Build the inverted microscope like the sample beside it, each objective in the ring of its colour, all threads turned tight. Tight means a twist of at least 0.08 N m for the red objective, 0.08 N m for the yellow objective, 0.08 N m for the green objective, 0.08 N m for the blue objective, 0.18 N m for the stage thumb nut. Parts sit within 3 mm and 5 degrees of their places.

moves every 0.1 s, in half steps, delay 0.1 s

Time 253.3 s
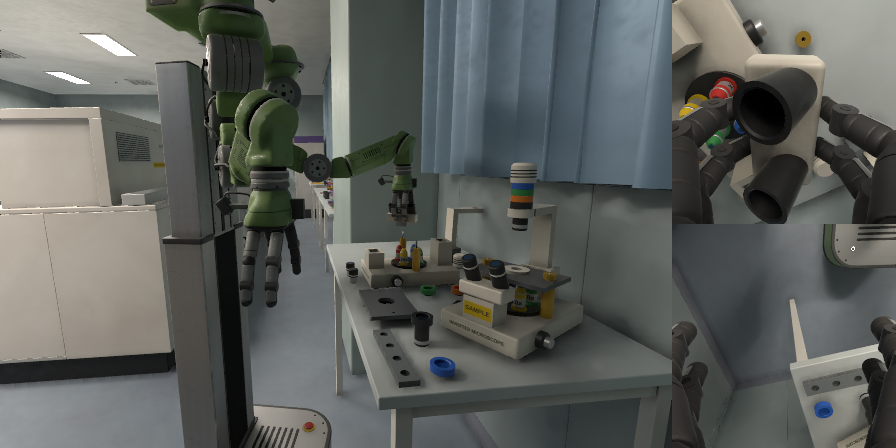C510 R473547387500600500514500599126t518426647i518574647m482574647r482426647e443502456 L557548560502600506551493586043t518529646i518470646m482470646r482529646e482504554

L437516390496596508500
L428524402496588506500
L412532432493576504500
Re500502500 L403536462492562503500e410492513
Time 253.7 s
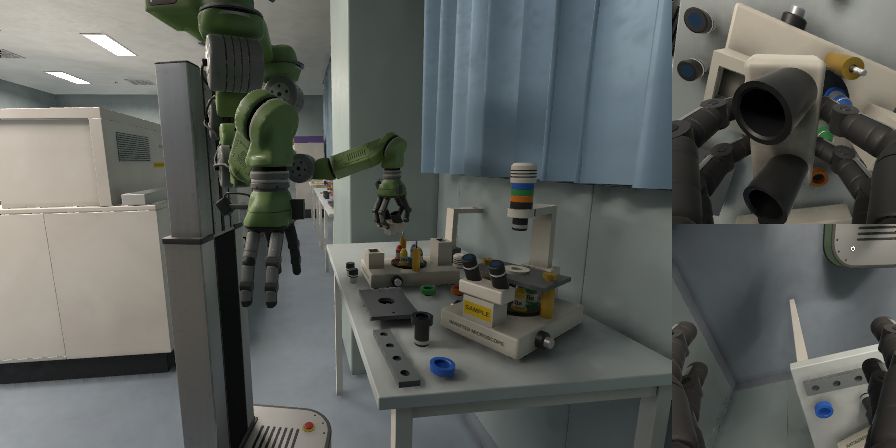C510 R473548387500600500514500599126t518426647i518574647m482574647r482426647e443502456 L543552539501600504593497536043t518529646i518470646m482470646r482529646e470505550

L425538485494542502500e429494515
L458536495496522501500e463504508
L485524501496510501500e488508502
Le496502501
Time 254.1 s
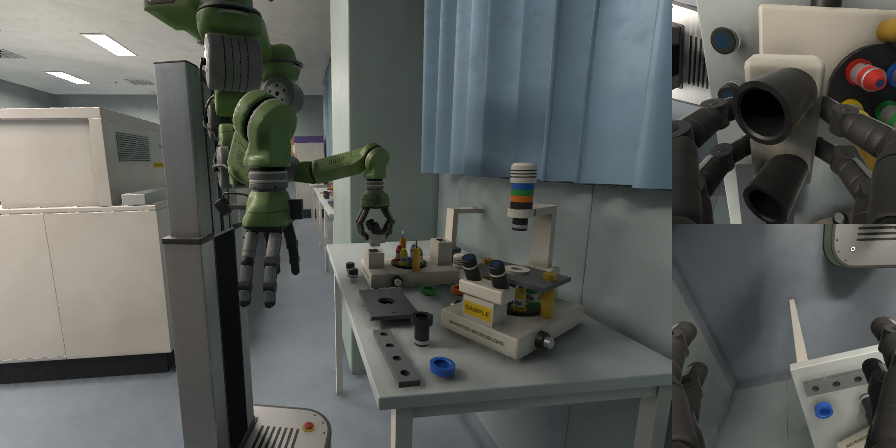C510 R472547387500600500514500599126t518426647i518574647m482574647r482426647e443502456 L530561535501600500599499511043t518529646i518470646m482470646r482529646e456505552

hold
hold
L497496499
L497500499
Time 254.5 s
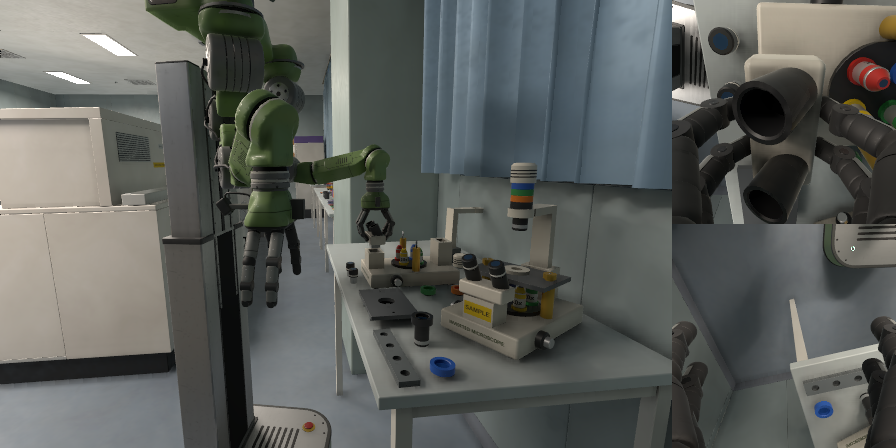C510 R473548387500600500514500599126t518426647i518574647m482574647r482426647e443502456 L530561535500600500599500510043t518529646i518470646m482470646r482529646e455505552

L499506498
L500508500
L500508500
L500508500
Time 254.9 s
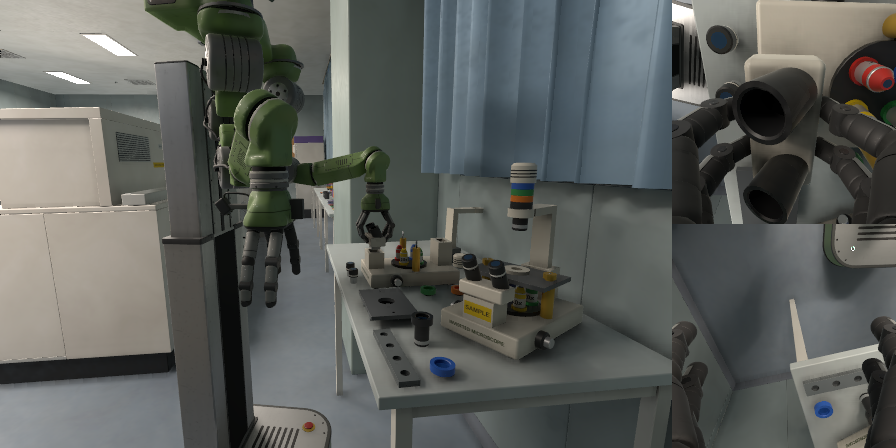C510 R473547387500600500514500599126t518426647i518574647m482574647r482426647e443502456 L530563535500600500599500510043t518529646i518470646m482470646r482529646e455506552

L498508501
L498508501
L498508501
L498510501
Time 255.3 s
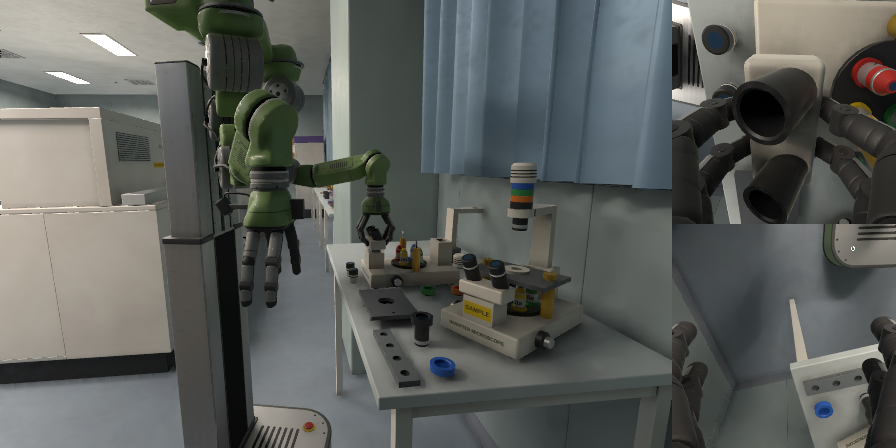C510 R473547387500600500514500599126t518426647i518574647m482574647r482426647e443502456 L531565535500600499599500510043t518529646i518470646m482470646r482529646e455507552

L498496501
hold
hold
hold
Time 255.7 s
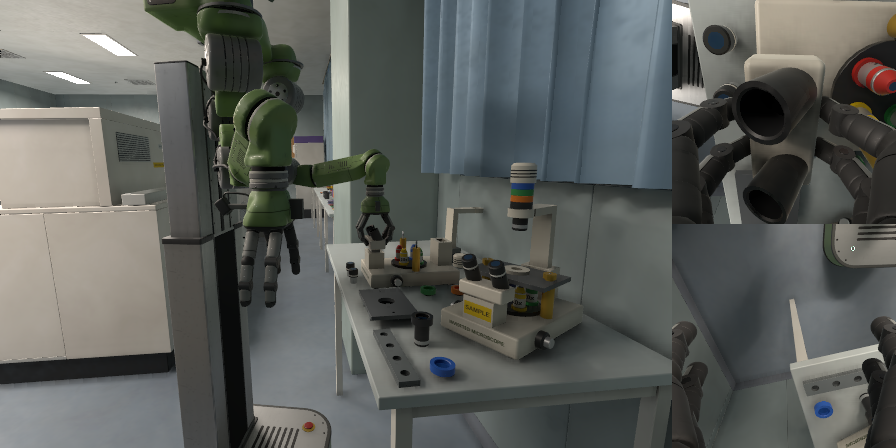C510 R473547387500600500514500599126t518426647i518574647m482574647r482426647e443502456 L530565535500600500599500510043t518529646i518470646m482470646r482529646e455507552

hold
hold
L496486501
L498478501
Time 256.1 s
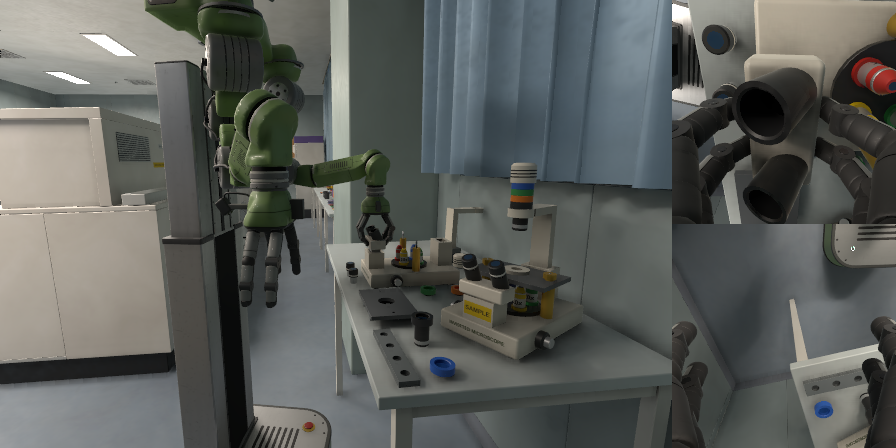C510 R473547387500600500514500599126t518426647i518574647m482574647r482426647e443502456 L531565535500600500599500510043t518529646i518470646m482470646r482529646e455507552

L500480500
hold
L498496501501500502500
hold
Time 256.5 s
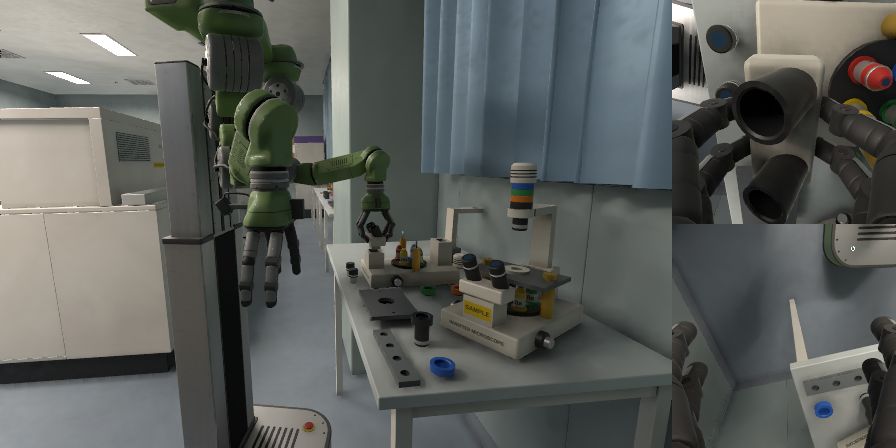C510 R473547387500600500514500599126t518426647i518574647m482574647r482426647e443502456 L531562535500600500599500510043t518529646i518470646m482470646r482529646e455506552

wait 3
L498498501
L499498503
hold
L498498501
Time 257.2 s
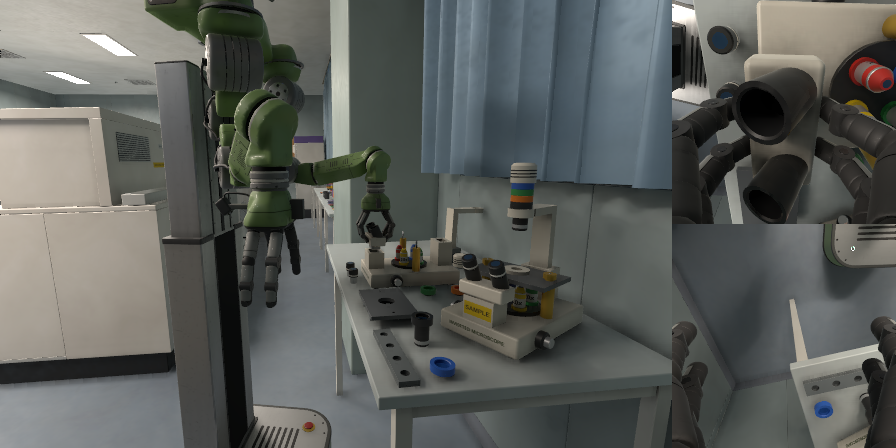C510 R473547387500600500514500599126t518426647i518574647m482574647r482426647e443502456 L531562535499600500599501510043t518529646i518470646m482470646r482529646e456506552

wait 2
L496498501
L496502501
L496504501
L498506501
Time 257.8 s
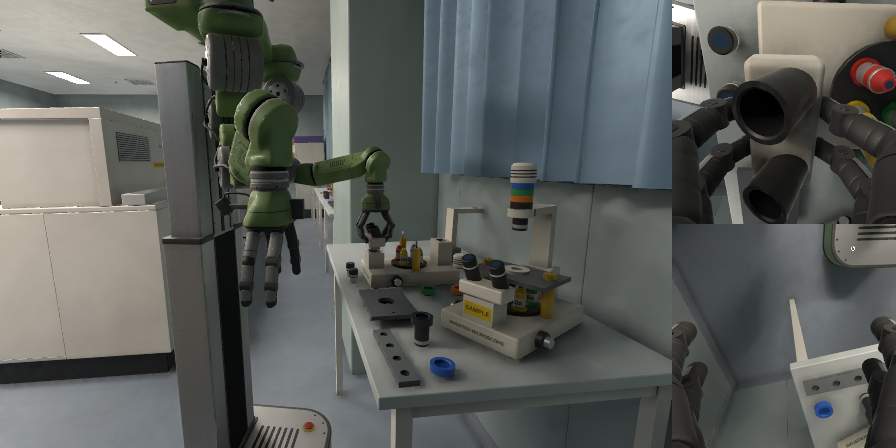C510 R473547387500600500514500599126t518426647i518574647m482574647r482426647e443502456 L530563535499600500599501510043t518529646i518470646m482470646r482529646e456506552

L498508501
L498508501
L498508501
L499508503
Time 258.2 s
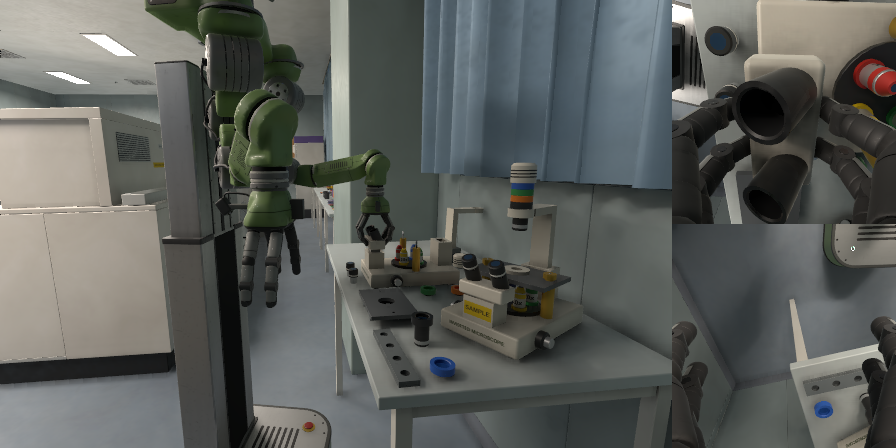C510 R473547387500600500514500599126t518426647i518574647m482574647r482426647e443502456 L530565535499600500599501510043t518529646i518470646m482470646r482529646e455507552

L499508503
L498508501
L496510499
L498508501
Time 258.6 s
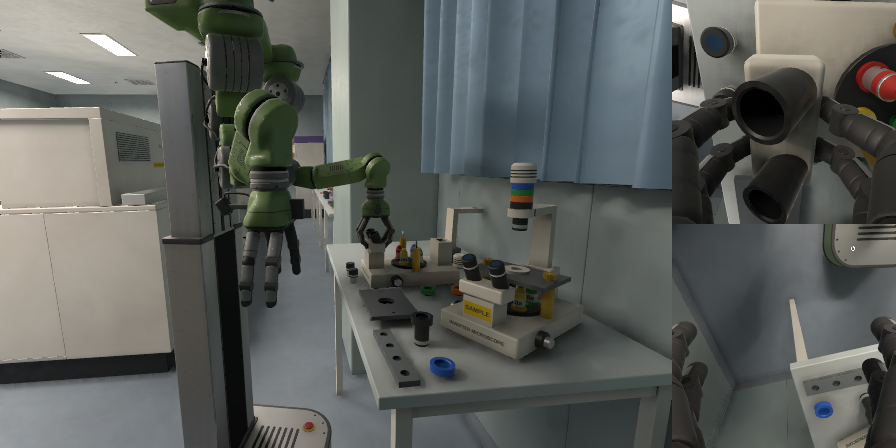C510 R473547387500600500514500599126t518426647i518574647m482574647r482426647e443502456 L530567535499600500599501510043t518529646i518470646m482470646r482529646e455508552

L498504501
L498496501
hold
hold
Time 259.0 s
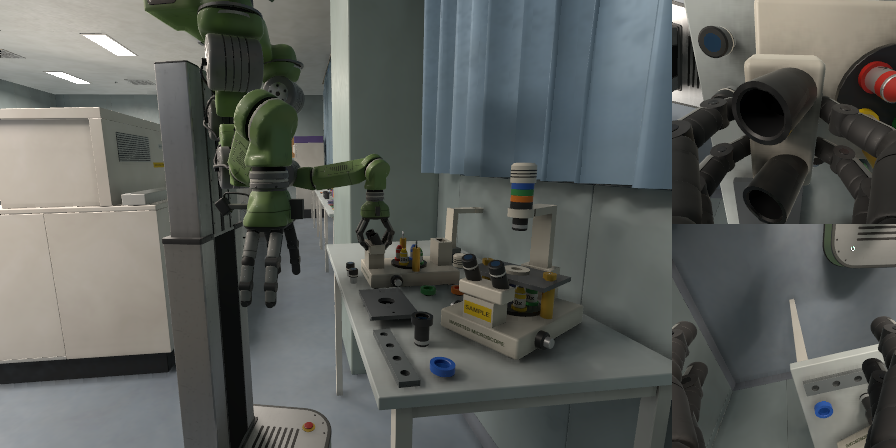C510 R473548387500600500514500599126t518426647i518574647m482574647r482426647e443502456 L530568535500600500599500510043t518529646i518470646m482470646r482529646e455508552

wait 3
L498498501t500483495i500526491m500527491r500475492
Lt500495499i500508499m500508499r500492499
Lt500501500i500499500m500499500r500501500
L498494501t500501500i500499500m500499500r500501500
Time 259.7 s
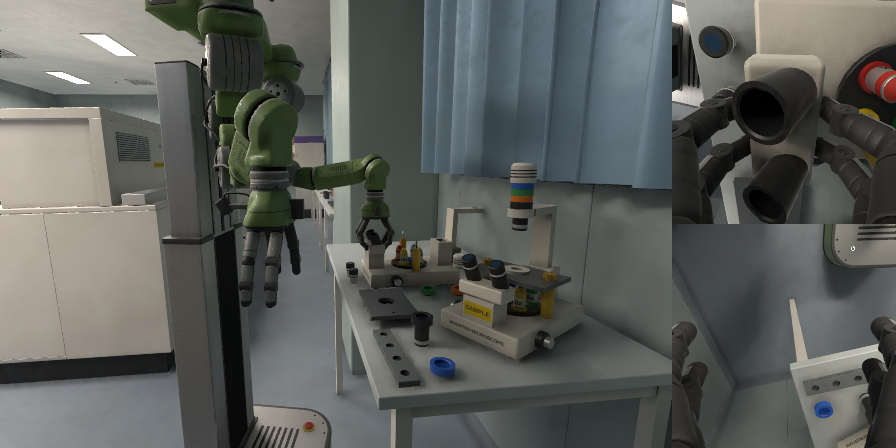C510 R473547387500600500514500599126t518426647i518574647m482574647r482426647e443502456 L530568535500600500599500510044t518530646i518469646m482469646r482530646e455508552

L498478501t500501500i500499500m500499500r500501500
L498458501t500502500i500498500m500498500r500501500
L498446501t500506500i500494500m500494500r500506500
L498440501t500512500i500489500m500489500r500512500
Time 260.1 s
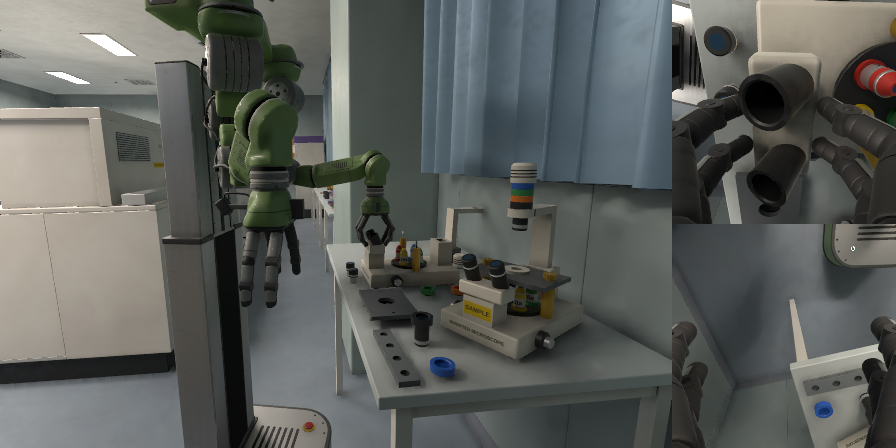C510 R473547387500600500514500599126t518426647i518574647m482574647r482426647e443502456 L530564535500600500599500510049t518532646i518467646m482467647r482532646e455507552

L498436494t500515500i500485500m500485500r500516500
L498444480t500517500i500482500m500483500r500518500e514486498
L498486442t500517500i500482500m500482500r500518500
L498534406t500518500i500482500m500482500r500519500
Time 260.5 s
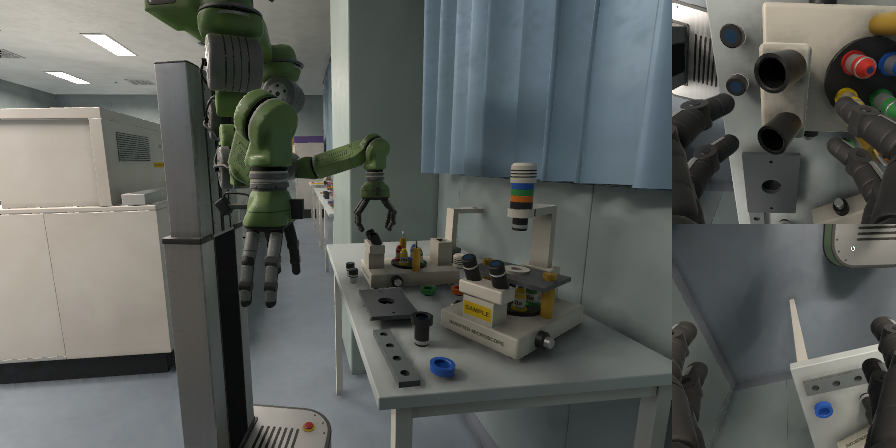C510 R473547387500600500514500599126t518426647i518574647m482574647r482426647e443502456 L530553534500600500599500510075t518546646i518455647m482455647r482545647e457503552

L499562387500500500500t500516501i500482500m500482500r500518500
L500572384t500512501i500486500m500485500r500515500
L500576384t500508500
L498576385
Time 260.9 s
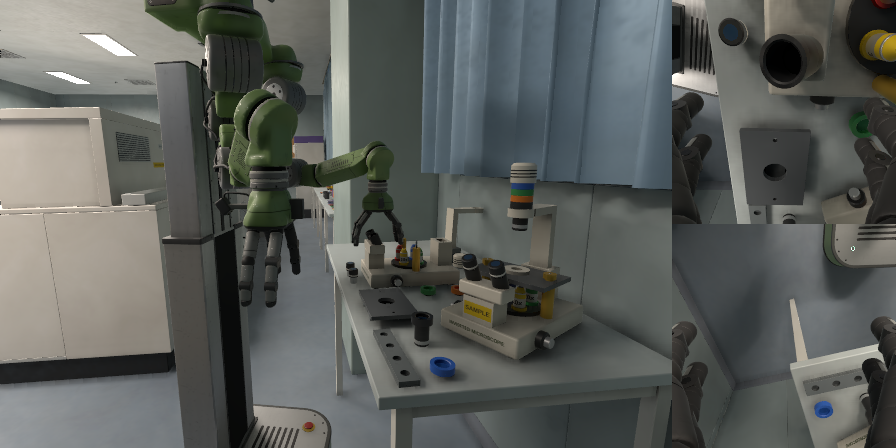C510 R473547387500600500514500599126t518426647i518574647m482574647r482426647e443503456 L530560515500600501599500510121t518568647i518431647m482431647r482569647e463509548

L496578392
L496578404497498499500m500501500
L498568437
L499554471
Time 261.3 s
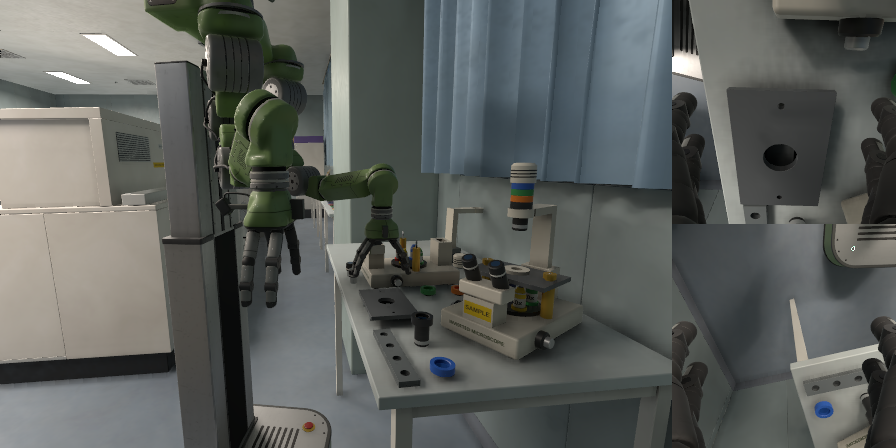C510 R473548387500600500514500599126t518426647i518574647m482574647r482426647e443503456 L530578489499600502599501511126t518574647i518426647m482426647r482574647e472515539

L497532492
hold
hold
hold
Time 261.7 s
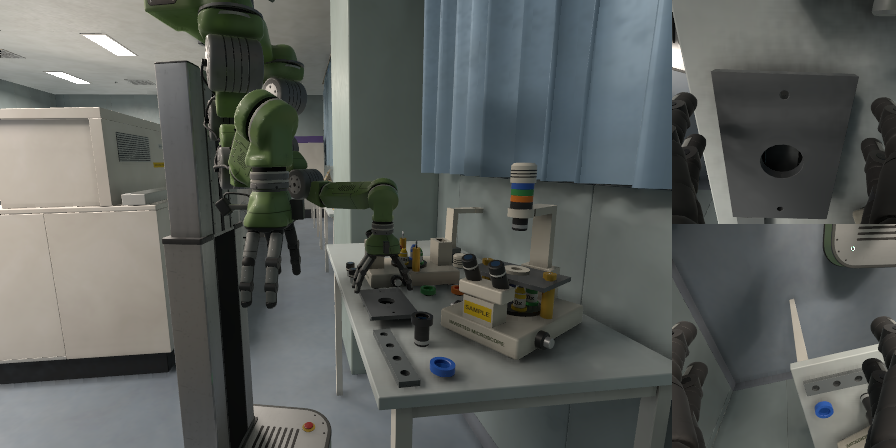C510 R473548387500600500514500599126t518426647i518574647m482574647r482426647e443503456 L530585485500600501599500511126t518574647i518426647m482426647r482574647e473517537

L499512503
L499524503499502498500
L499530503
L499526503
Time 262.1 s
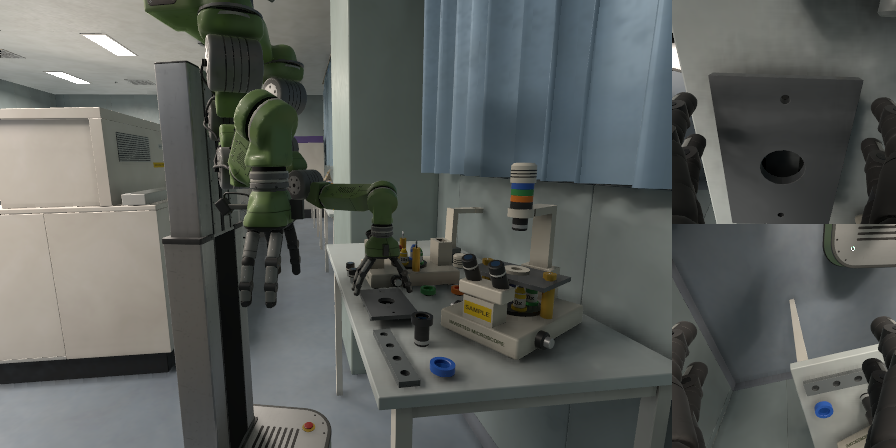C510 R473548387500600500514500599126t518426647i518574647m482574647r482426647e443503456 L530588485500600500599500510126t518574647i518426647m482426647r482574647e473518537

L497516503
L499504503
hold
hold
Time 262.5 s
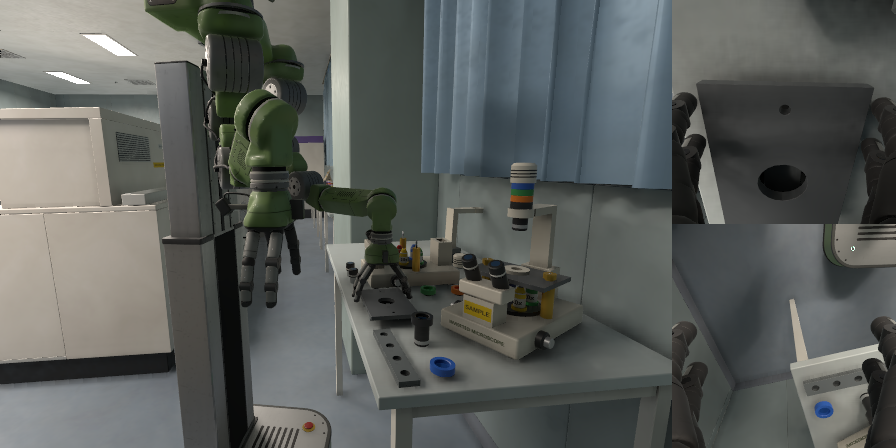C510 R473548387500600500514500599126t518426647i518574647m482574647r482426647e443503456 L530592485500600500599500510126t518574647i518426647m482426647r482574647e473519537

hold
Lt500497500i500503500m500502500r500497500
Lt500495500i500505500m500505500r500495500
hold
Lt500496499i500503499m500503499r500496499
Li500504499m500503499r500496499
Lt500497500i500504500m500504500r500496500
Lt500497500i500500501m500505500r500500501
Lt500492503i500515503m500514503r500485503
Lt500471503i500546500m500544501r500454500
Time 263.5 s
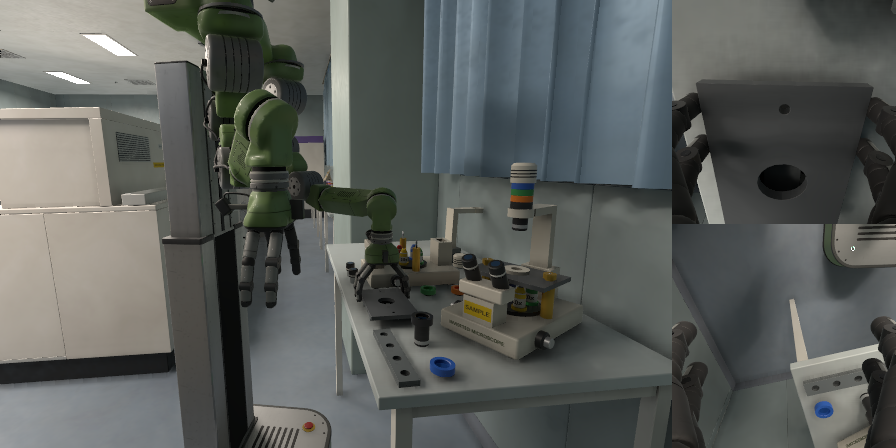C510 R473548387500600500514500599126t518426647i518574647m482574647r482426647e443503456 L530592485501600500599499510118t518567646i518433646m482433646r482567646e473519537

Lt500452499i500572488m500571490r500428488
Lt500446495i500577482m500577483r500422482
hold
Li500577482m500577483
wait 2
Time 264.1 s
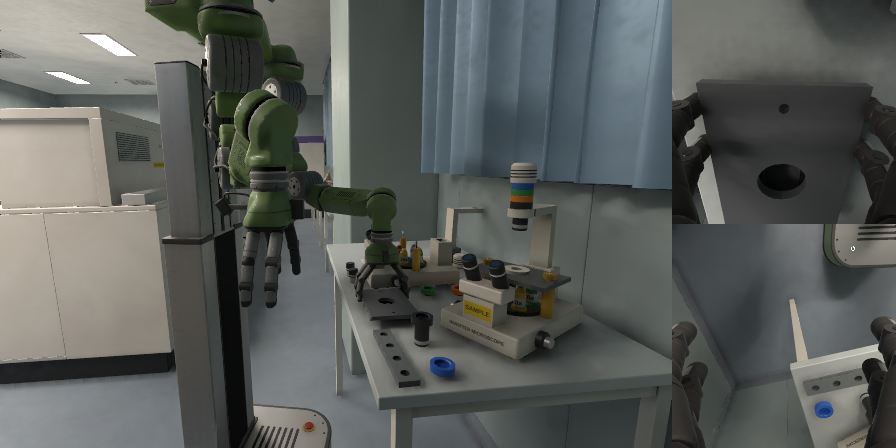C510 R473548387500600500514500599126t518426647i518574647m482574647r482426647e443503456 L530592485501600500599499510113t518564647i518436647m482436647r482564647e473519537

L499474503
L501446508
L509412522
L515388539
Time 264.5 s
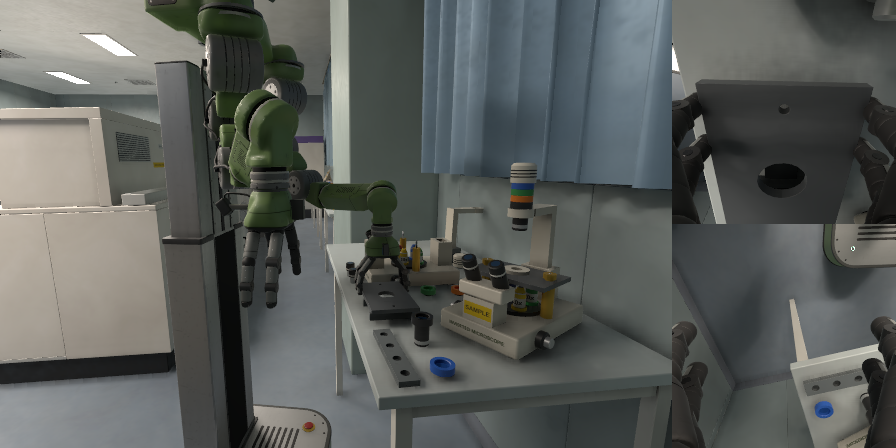C510 R473548387500600500514500599126t518426647i518574647m482574647r482426647e443503456 L530585486500600501599499510113t518564647i518436647m482436647r482564647e473518537

L522378554
L528384567
L532394578
L537402587
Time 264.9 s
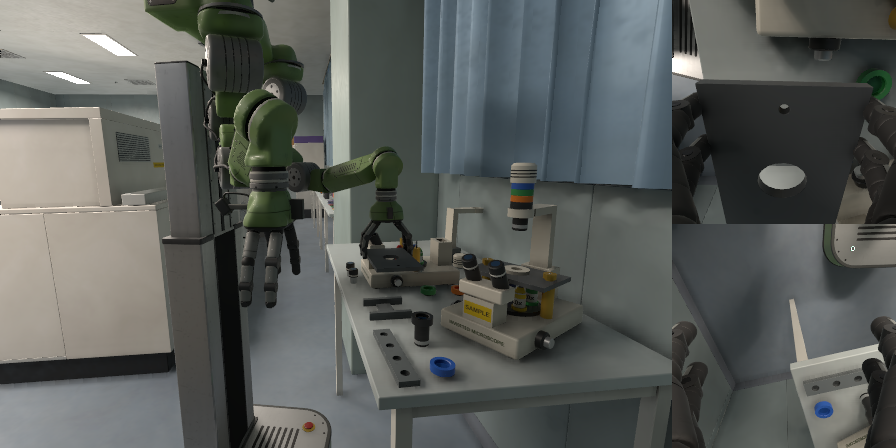C510 R473548387500600500514500599126t518426647i518574647m482574647r482426647e443503456 L535562498501600500599499510113t518564647i518436647m482436647r482564647e472511541

L542414596
Re500502500 L545428603e513452519
L545438611
L546446615
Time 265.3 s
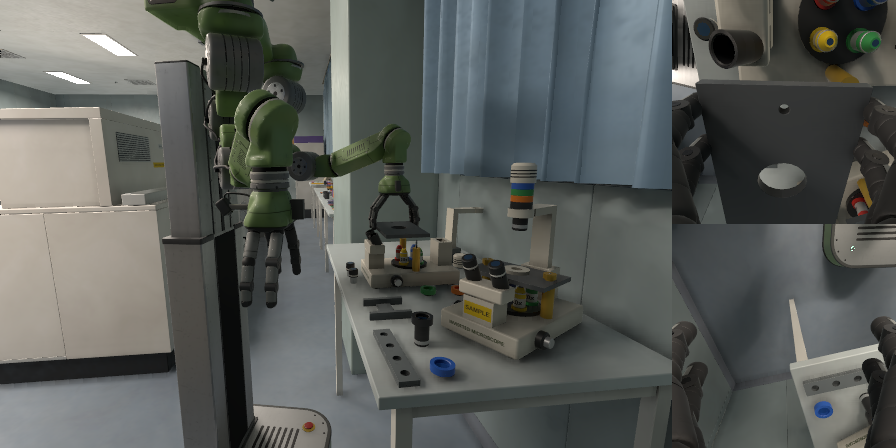C510 R473547387500600500514500599126t518426647i518574647m482574647r482426647e443503455 L544546518500600500599500510113t518564647i518436647m482436647r482564647e473503545

L548472619e530488520
L549498617e532498521
L544532608e530508522
Re501490502 L538556589e523518520
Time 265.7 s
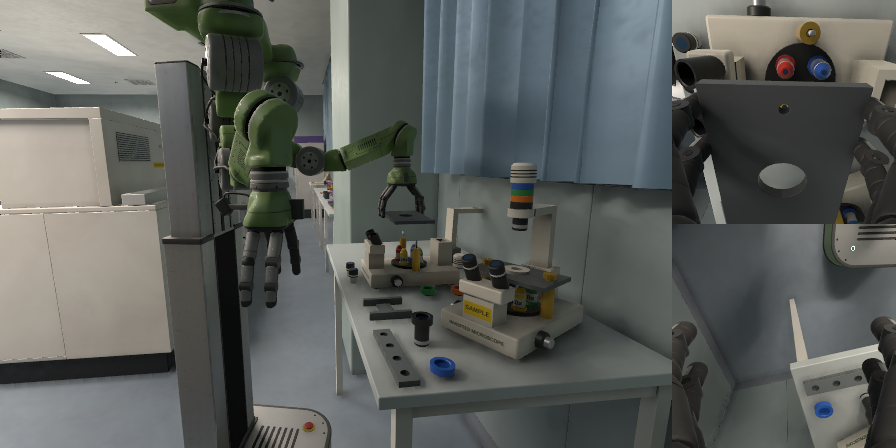C510 R473548387500600500514500599126t518426647i518574647m482574647r482426647e443503455 L553542540500600500599500510113t518564647i518436647m482436647r482564647e479499549

L521562556
L509546527
L501524508
hold
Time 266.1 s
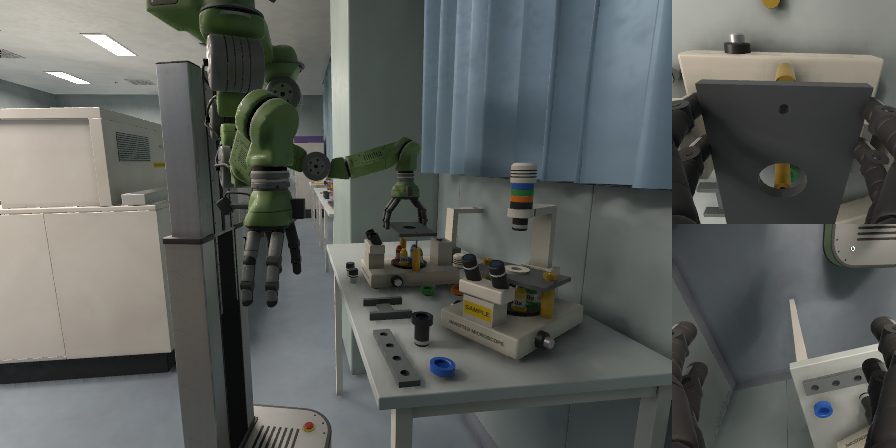C510 R473547387500600500514500599126t518426647i518574647m482574647r482426647e443502456 L558555553500600501599500510113t518564647i518436647m482436647r482564647e482503552

hold
hold
hold
L500500500496500499500
L500504500493500498500
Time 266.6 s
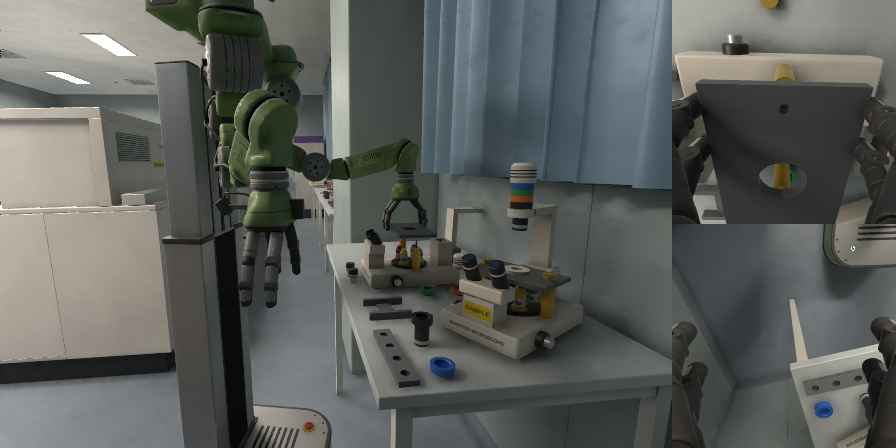C510 R473547387500600500514500599126t518426647i518574647m482574647r482426647e443502456 L558555553500600501599500510113t518564647i518436647m482436647r482564647e482504552

L498508501493500498500
L496508501
L498508501
L498506501497500499500
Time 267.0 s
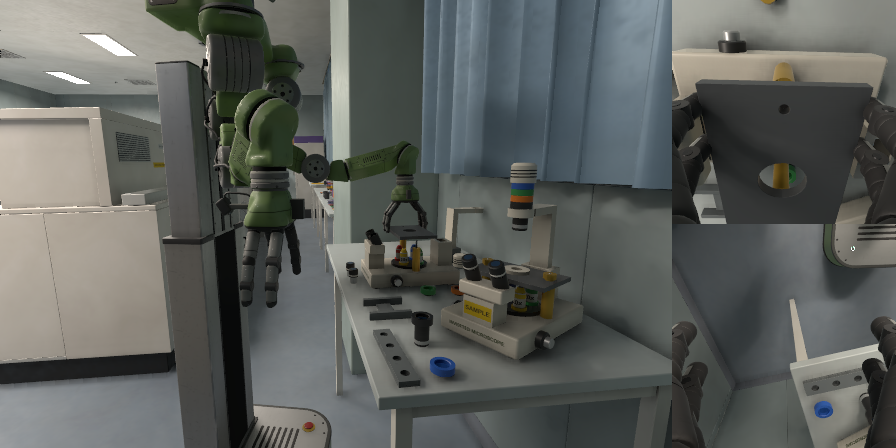C510 R473547387500600500514500599126t518426647i518574647m482574647r482426647e443502456 L558558553501600498599499510113t518564647i518436647m482436647r482564647e481505552

L498508501
L497506499
hold
L498496501
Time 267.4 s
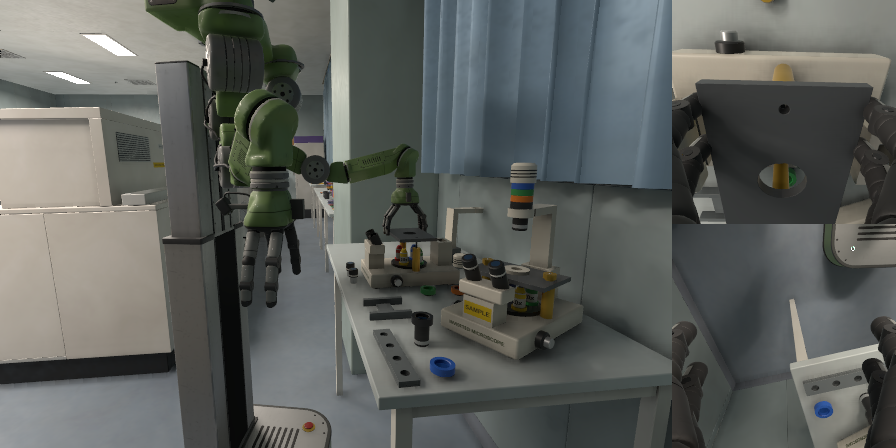C510 R473547387500600500514500599126t518426647i518574647m482574647r482426647e443502456 L559560553501600498599499510113t518564647i518436647m482436647r482564647e481506552

hold
hold
L498506501
L497518499
L498522501
